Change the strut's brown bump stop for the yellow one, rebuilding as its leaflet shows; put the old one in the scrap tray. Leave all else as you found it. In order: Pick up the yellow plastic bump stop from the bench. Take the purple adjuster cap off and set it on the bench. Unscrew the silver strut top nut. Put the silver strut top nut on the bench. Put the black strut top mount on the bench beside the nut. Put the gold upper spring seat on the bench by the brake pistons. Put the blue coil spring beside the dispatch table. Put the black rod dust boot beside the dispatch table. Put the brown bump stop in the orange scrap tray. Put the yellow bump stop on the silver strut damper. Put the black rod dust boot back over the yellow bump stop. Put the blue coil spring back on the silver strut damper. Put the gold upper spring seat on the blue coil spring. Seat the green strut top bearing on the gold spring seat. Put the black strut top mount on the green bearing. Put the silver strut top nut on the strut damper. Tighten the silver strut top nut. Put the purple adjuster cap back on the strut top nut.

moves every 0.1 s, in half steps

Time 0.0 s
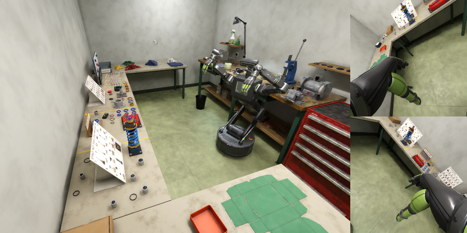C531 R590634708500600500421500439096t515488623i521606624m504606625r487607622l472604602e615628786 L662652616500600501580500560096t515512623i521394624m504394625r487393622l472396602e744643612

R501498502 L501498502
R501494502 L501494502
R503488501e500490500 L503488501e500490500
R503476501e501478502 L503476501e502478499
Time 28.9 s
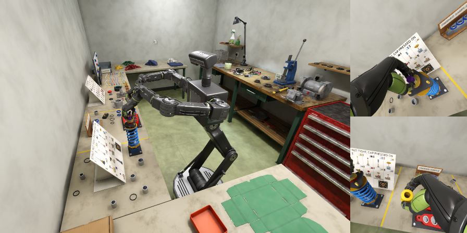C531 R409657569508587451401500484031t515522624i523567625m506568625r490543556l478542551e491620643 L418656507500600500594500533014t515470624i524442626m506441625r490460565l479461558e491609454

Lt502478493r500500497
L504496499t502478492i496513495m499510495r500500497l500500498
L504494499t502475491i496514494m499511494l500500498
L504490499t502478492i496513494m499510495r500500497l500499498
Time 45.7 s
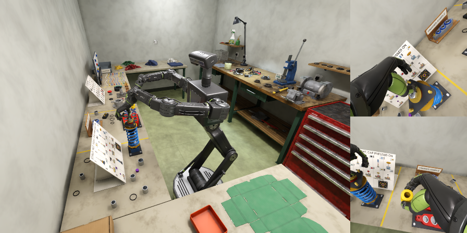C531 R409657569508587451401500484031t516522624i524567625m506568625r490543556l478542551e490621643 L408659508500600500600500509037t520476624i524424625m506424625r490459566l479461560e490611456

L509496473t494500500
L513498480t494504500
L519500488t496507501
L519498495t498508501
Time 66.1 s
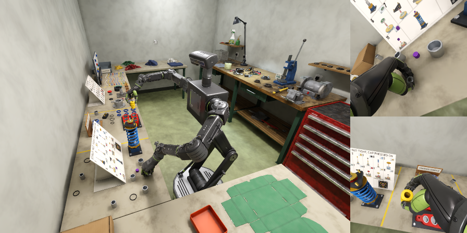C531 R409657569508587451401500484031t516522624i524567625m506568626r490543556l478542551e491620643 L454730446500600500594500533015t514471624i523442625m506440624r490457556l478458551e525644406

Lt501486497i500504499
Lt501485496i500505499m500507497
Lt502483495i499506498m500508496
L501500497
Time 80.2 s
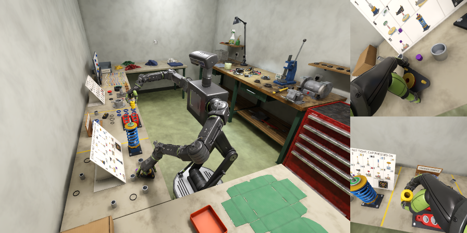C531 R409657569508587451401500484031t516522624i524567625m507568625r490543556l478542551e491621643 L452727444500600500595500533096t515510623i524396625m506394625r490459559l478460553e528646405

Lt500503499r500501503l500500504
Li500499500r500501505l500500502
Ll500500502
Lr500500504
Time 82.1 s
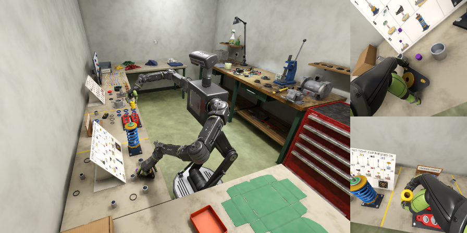C531 R409657569508587451401500484031t516522624i524567625m507568625r490543556l478542551e491621643 L453727445500600500595500533096t515512623i524395624m506393625r490460566l478461559e528646405

L503442501
L501426502
L494420513e490458495
L486424531e474458506
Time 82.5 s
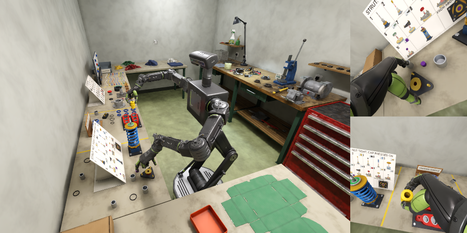C531 R410656569508587451401500484031t516522624i524567625m507568625r490543556l478542551e491621643 L451711447500600500594500533096t515512623i524395624m506394625r490460566l478461559e528639403

L476432548
L468436562
L463436570499500503500
L464436572
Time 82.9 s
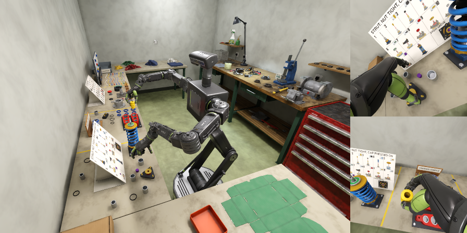C531 R409657569508587451401500484031t516522624i524567625m507568625r490543556l478542551e491621643 L444697461499600499595501533096t515512623i524395624m506394625r490460566l478461559e518633409

L466436571e444470548
L466436571e444468554
L464436572501500502500e446470560
L463436570
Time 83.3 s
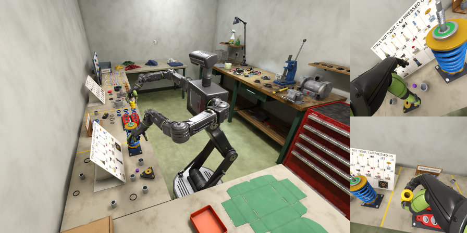C531 R409657569508587451401500484031t516522624i524567625m507568625r490543556l478542551e491620643 L435683477498600499594502533096t515512623i524395624m506394625r490460566l478461559e506627421

L465438570499500503500
L466436571
L466436571
L465436570501500502500e465468576
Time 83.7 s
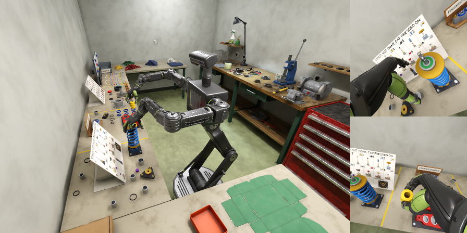C531 R409657569508587451401500484031t516522624i524567625m507568625r490543556l478542551e491620643 L426669493498600499594503533096t515512623i524395624m506394625r490460566l478461559e496621435

L464442568e471466578
L467452569499500503500
L473480556
L485524527
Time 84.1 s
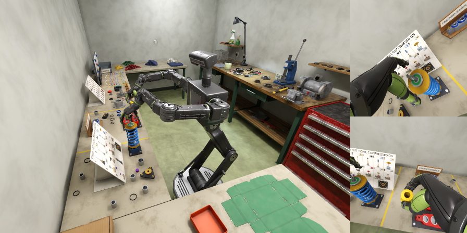C531 R409657569508587451401500484031t516522624i524567625m507568625r490543556l478542551e491620643 L419663507497600498594504533096t515512623i524395624m506394625r490460566l478461559e491616452

L494552507501500502500
L499552498
L501536497
L504516499
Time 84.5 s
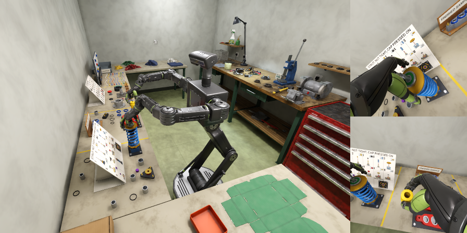C531 R409656569508587451401500484031t516522624i524567625m507568625r490543556l478542551e491620643 L418673507496600499594504533096t515512623i524395624m506394625r490460566l478461559e490622453

hold
hold
hold
hold
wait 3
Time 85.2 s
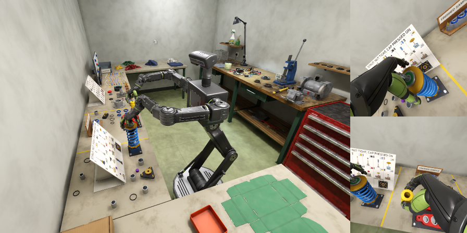C531 R409657569508587451401500484031t516522624i524567625m507568625r490543556l478542551e491620643 L418673507496600499594504533096t515512623i524395624m506394625r490460566l478461559e490622453

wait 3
Lt500490502i500508501m500505500
hold
Li500507501
Lt499500500i500505500m500505500
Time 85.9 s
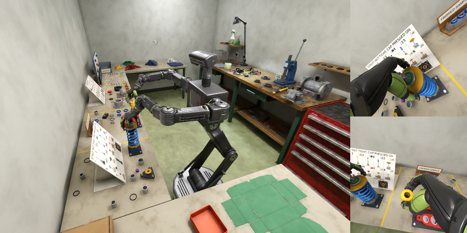C531 R409656569508587451401500484031t516522624i524567625m507568625r490543556l478542551e491620643 L418673507496600499594504533089t515504624i524403626m506398625r490460566l478461559e490622453

Lt500501500i500505500
Lm500505500
Li500498500m500505500
Lm500505500
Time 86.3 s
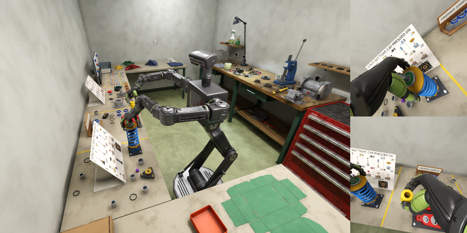C531 R409657569508587451401500484031t516522624i524567625m507568625r490543556l478542551e491620643 L418673507496600499594504533087t515506624i524405625m506405625r490460566l478461559e490622453

Lm500505500
Lt500497501i500502500m500501500
Lt500477502i499512501m500510499r500500498l501500499
Lt501457499i499521501m500520498r500500497l501500497
Lt502447494i498525500m499526496
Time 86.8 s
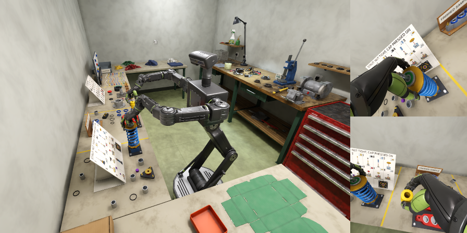C531 R409657569508587451401500484031t516522624i524567625m507568625r490543556l478542551e491620643 L418673507496600499594504533081t516503625i524406626m506406625r490460565l479461558e490622453

Lt502449494r500500497l501500497
Li498526499r500500497
Lr500500497l500499498
Lr500500497l500500498
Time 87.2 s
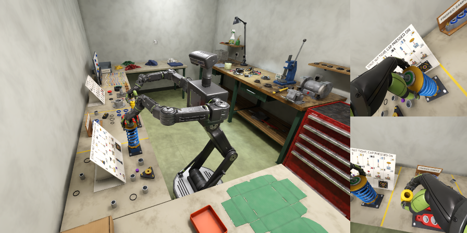C531 R409657569508587451401500484031t516522624i524567625m507568625r490543556l478542551e491620643 L418673507496600499594504533080t516502625i524407626m505406625r490460560l479460554e490622453

L501496497
L501492497r500499497l500499498
L501486497
L501480497
L502474499t501450493r500499499l500499499
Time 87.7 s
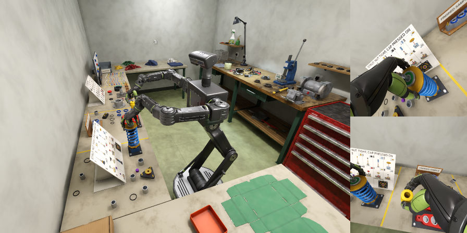C531 R409657569508587451401500484031t516522624i524567625m507568625r490543556l478542551e491620643 L418673507497600498594503533080t516502625i524407626m505407625r490459558l479459552e490622453

L504468499e498480507
L504464499
L504458499m501526496r499499499
L502458499
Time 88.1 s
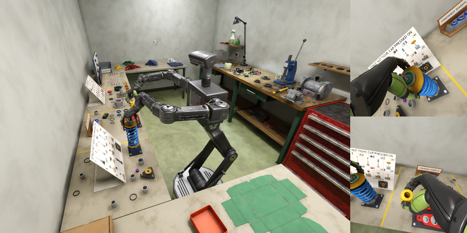C531 R409657569508587451401500484031t516522624i524567625m507568625r490543556l478542551e491621643 L418668507497600499594504533080t516502625i524407626m506407625r490459557l478459551e490619453

L502462499
L504464499i498525499r500499499
L504470499
L504476499
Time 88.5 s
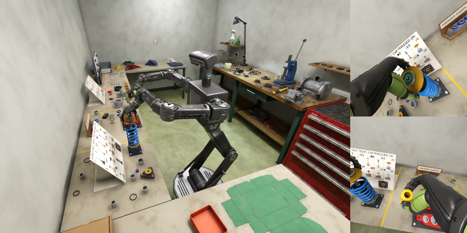C531 R409656569508587451401500484031t516522624i524567625m507568625r490543556l478542551e491621643 L418660507496600499594504533080t515502625i524407626m507407625r490458556l478459551e490615453

L504486499
hold
hold
L504476499
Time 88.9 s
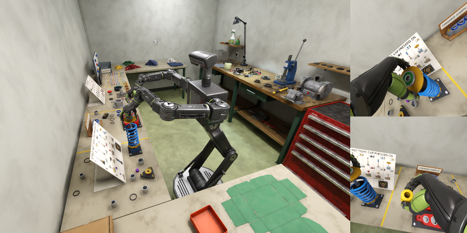C531 R409657569508587451401500484031t516522624i524567625m507568625r490543556l478542551e491621643 L418659507496600498594504533080t515502625i524407626m507407625r490457556l478459551e490615453

L504454499
L504442499
L504440499e504470509
L504436499e506464510
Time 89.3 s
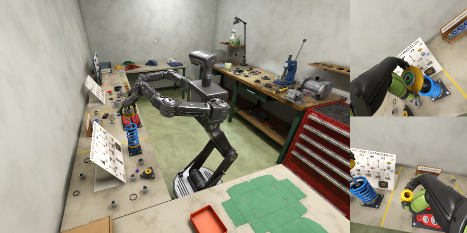C531 R409656569508587451401500484031t516522624i524567625m507568625r490543556l478542551e491621643 L418647507496600499594504533080t515502625i524407626m507407625r490457556l478459551e491609454

L505438496e506470509
L515466477e507488484
L525498456e510502455
L533530436502500499500t504450494m499526496e517518429
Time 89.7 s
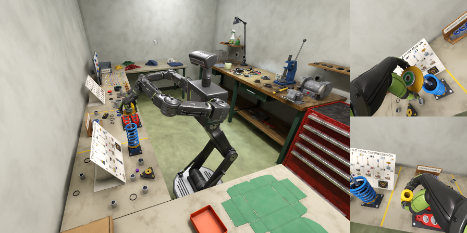C531 R409657569508587451401500484031t516522624i524567625m507568625r490543556l478542551e491621643 L421642501496600499594504533080t515502625i524407626m507407625r490457556l478459551e493606449

L538548423e522530418
L541556417e526536419
L541558419499500498500e532534423
L540556422e535532430
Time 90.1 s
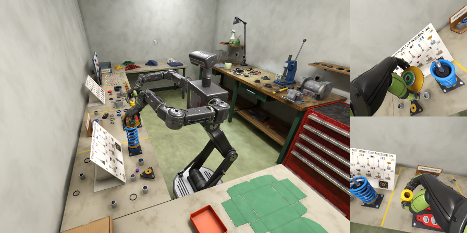C531 R409656569508587451401500484031t516522624i524567625m507568625r490543556l478542551e491621643 L430655483497600499594504533080t516502625i524407626m506407625r490457556l478459551e500613431

L540556422e544532427
L541556419e548530432
L541556419501500497500e553534434
L541556419e555532442
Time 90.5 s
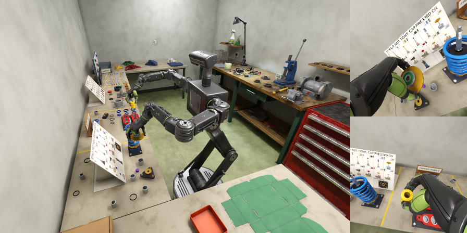C531 R409656569508587451401500484031t516522624i524567625m507568625r490543556l478542551e491620643 L439669465498600500594502533080t516502625i524407626m506407625r490457556l478459551e511620415

L539554420e558526445
L542558421e562530450
L540554422e564530455
L541558419499500498500e567530458
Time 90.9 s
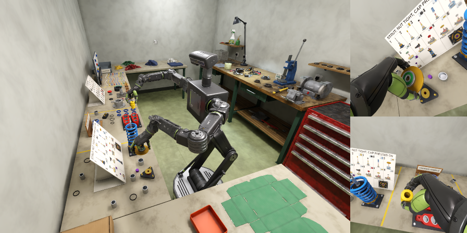C531 R409656569508587451401500484031t516522624i524567625m507568625r490543556l478542551e491620643 L447682448498600499594502533080t516502625i524407626m506407625r490457556l478459551e525627403

L539554418e569518462
L541558419501500497500t501450494e566520470
L540554422e565518474
L541556419e565518479
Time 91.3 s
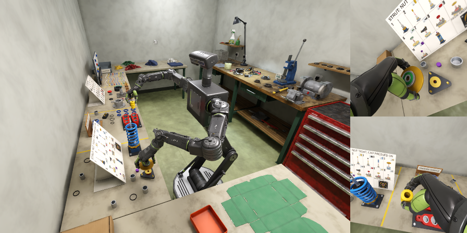C531 R409656569508587451401500484031t516522624i524567625m507568625r490543556l478542551e491620643 L456695430499600500594501533080t515502625i524407626m506407625r490457556l478459551e541631396

L541556419e560512483
L541556419e555510487
L538556423e548514492
L537560425500500500500e539514495
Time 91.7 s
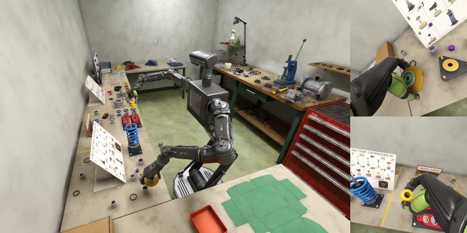C531 R409656569508587451401500484031t516522624i524567625m507568625r490543556l478542551e491621643 L465709413499600500594501533080t515502625i524407626m506407625r490457556l478459551e554634393

L534564433e527514498
L526572451e505520502
L517574472500500500500
L506558489
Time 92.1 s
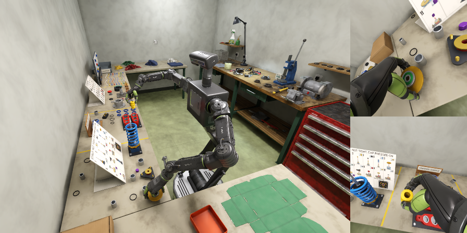C531 R409656569508587451401500484031t516522624i524567625m507568625r490543556l478542551e491621643 L470725403500600500595500532080t515502625i524407626m506407625r490457556l478459551e557638393

L503540497
L501518502
hold
L503498501
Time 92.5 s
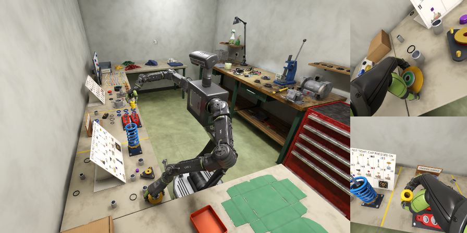C531 R410656569508587451401500484031t516522624i524567625m507568625r490543556l478542551e491621643 L469729403499600500595501533080t515502625i524407626m506407625r490457556l478459551e556641394

hold
L502490499
hold
hold
hold
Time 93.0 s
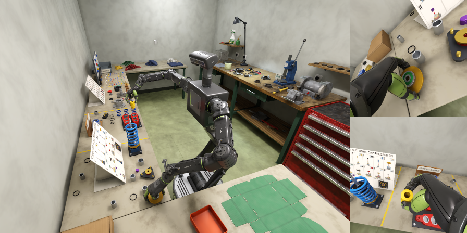C531 R409656569508587451401500484031t516522624i524567625m507568625r490543556l478542551e491621643 L469729403500600500595500533080t515502625i524407626m506407625r490457556l478459551e556640394

L501504502t503457497i498522500m500522497
Lt501482502i499509501m500510500
Lt500501500i500499500m500499500
Lt500502500i500497500m500497500
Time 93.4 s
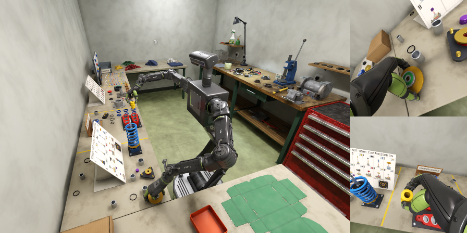C531 R409656569508587451401500484031t516522624i524567625m507568625r490543556l478542551e491621643 L469729404499600500595501533084t515505625i524406626m506406626r490457556l478459551e556641394

Lt500503500i500495500m500495500
Lt500506499i500489499m500487500r500500503l500501502
Lt500507498m500489500r500501504l500502505
Lt500504499m500494500r500502507l500501504
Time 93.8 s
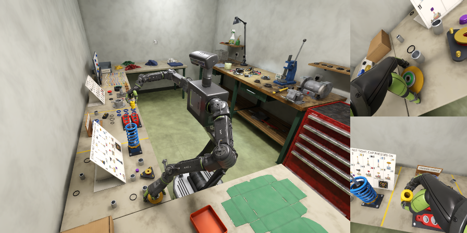C531 R409656569508587451401500484031t516522624i524567625m507568625r490543556l478542551e491621643 L469729404500600500595500533096t515511623i524395624m506393626r490458559l478460555e556641394

hold
Lr500499503l501500502
Lr500500502
L502500499r500500502l500500502
L502504499l500500502
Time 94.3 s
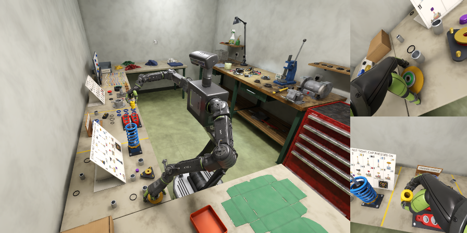C531 R409656569508587451401500484031t516522624i524567625m507568625r490543556l478542551e491621643 L469729403500600500595500533096t515512623i524394624m506394626r490459564l479460557e556641394

hold
Lr500501501
L504482500t500501500m501500499
L503458501l500501501
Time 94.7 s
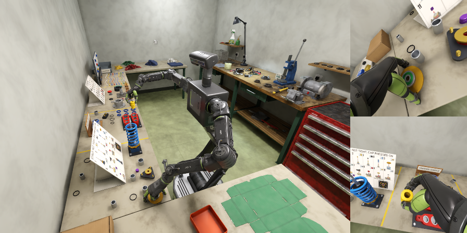C531 R409657569508587451401500484031t516522624i524567625m507568625r490543556l478542551e491621643 L469729404500600500595500533096t515512623i524394624m506394626r490460566l478460559e556641394

L500436504
L495424515
L485428534l501500500
L475442557
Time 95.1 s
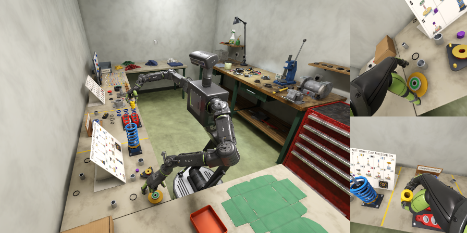C531 R410656569508587451401500484031t516522624i524567625m507568625r490543556l478542551e491621643 L468714407499600500594501533096t515513623i524394624m507394625r490460566l478461560e558635392

L467452573e451488506
L461454582e440490511
L460454584
L462456584
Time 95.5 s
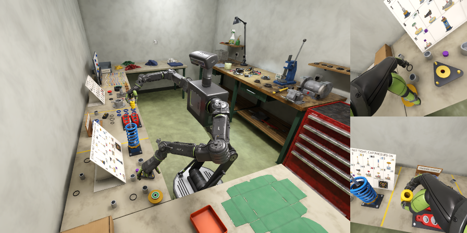C531 R409656569508587451401500484031t516522624i524567625m507568625r490543556l478542551e490621642 L459704424500600500595500533096t515513623i524394624m507394625r490460566l479461559e547634395

L464456583
L463454581
L462456584e425490534
L460456584e425486538
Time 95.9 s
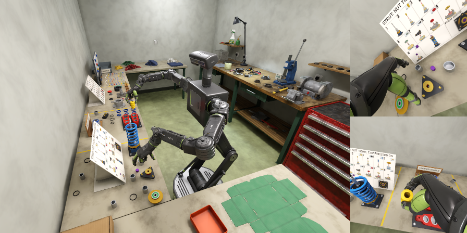C531 R409657569508587451401500484031t516522624i524567625m507568625r490543556l478542551e491621643 L450694443500600500595500533096t515513623i524394624m507394625r490460566l479461559e531633400

L461456582e425482545
L461454582
L463456581
L463456581
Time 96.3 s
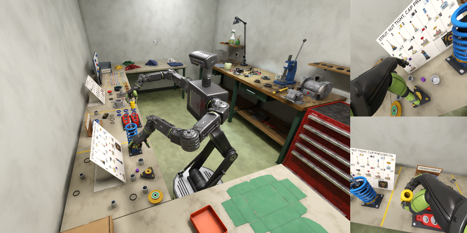C531 R409657569508587451401500484031t516522624i524567625m507568625r490543556l478542551e491621643 L441685461500600500594500533096t515513623i524394624m507394625r490460566l479461559e515629411

L462456584
L462454584e439476569
L463454581e443472574
L463454581e448476576
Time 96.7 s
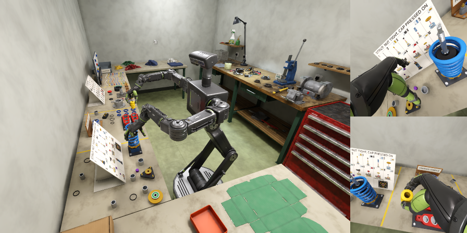C531 R409657569508587451401500484031t516522624i524567625m507568625r490543556l478542551e491621643 L431676480500600500594500533096t515513623i524394624m507394625r490460566l479461559e502625426

L464456583e453478583
L463456581
L464460579
L465466576
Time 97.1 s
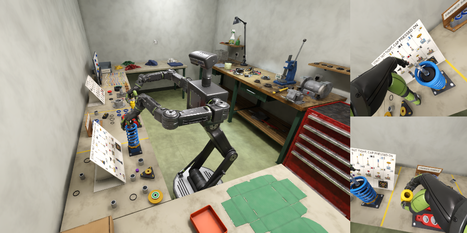C531 R409657569508587451401500484031t516522624i524567625m507568625r490543556l478542551e491621643 L422666498500600500595500533096t515513623i524394624m507394625r490460566l479461559e493620444

L475500557
L487536533
L495552510
L500546500e498518507
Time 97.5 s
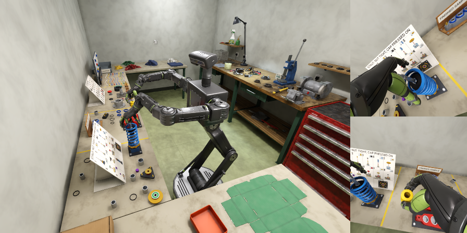C531 R409657569508587451401500484031t516522624i524567625m507568625r490543556l478542551e491621643 L418672507500600500595500533096t515513623i524394624m507394625r490460566l479461559e490624454

L503526497e501510502
L504506499
hold
hold
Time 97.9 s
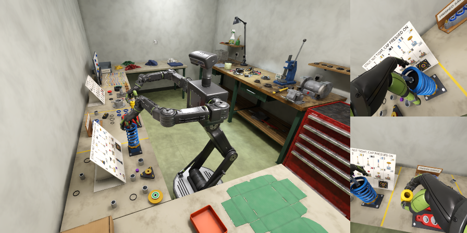C531 R409656569508587451401500484031t516522624i524567625m507568625r490543556l478542551e491621643 L418676507500600500595500533096t515513623i524394624m507394625r490460566l479461559e490625454

Lt500495501i500504501m500505500
Lt500493501i500508501m500506500
Lt500493502m500506501
Lt500494501i500505500m500506501
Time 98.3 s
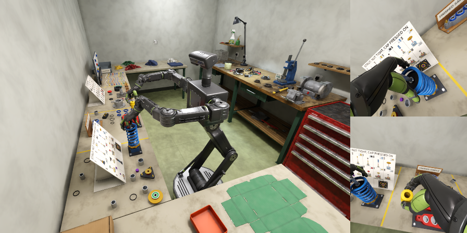C531 R409657569508587451401500484031t516522624i524567625m507568625r490543556l478542551e491621643 L418676507500600500595500533092t515507624i524402625m507399625r490460566l479461559e490625454

Lt500500501i500505500m500506500
Lt500502500i500505500
Li500505500m500505500
Li500505500m500505500
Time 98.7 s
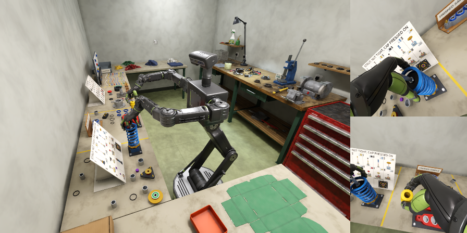C531 R409657569508587451401500484031t516522624i524567625m507568625r490543556l478542551e491621643 L418676507500600500595500533086t515507624i524408625m507406625r490460566l479461559e490625454

Li500505500m500505500
Li500501500m500505500
Lt500498501i500502500m500501500
Lt500485503i499508501m500507500r500499498l500500499
Lt501468503i499516500m499514498r500500497l500500497
